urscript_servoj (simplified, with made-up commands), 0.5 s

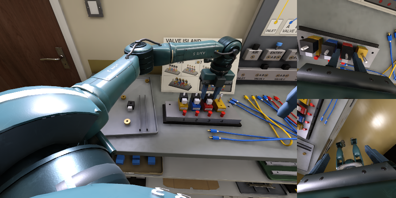R joints 126 25 -89 102 -54 98 -99, 349 -51 1206, 0 0 -100, 0 -100 0, 110. L joints 91 27 -88 65 -90 93 -100, 584 187 1002, 0 0 -100, 68 -73 0, 40. Torso joints 411. Base. Head 46 40. Camera 89 61 1349, 54 55 -64, 72 -70 0
right: servoj([2.2046, 0.4290, -1.5493, 1.7789, -0.9430, 1.7153, -1.7366])
right: rq_move(0)
left: servoj([1.5953, 0.4758, -1.5324, 1.1303, -1.5727, 1.6279, -1.7403])
left: rq_move(162)
set_torso([0.411])
set_base([0.000, 0.000, 0.0000])
set_head([0.7985, 0.6961])

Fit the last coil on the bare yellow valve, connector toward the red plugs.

left: servoj([1.6466, 0.4688, -1.5146, 1.1175, -1.5509, 1.6842, -1.7437])
set_base([0.000, 0.000, -0.0001])
set_head([0.7965, 0.6962])
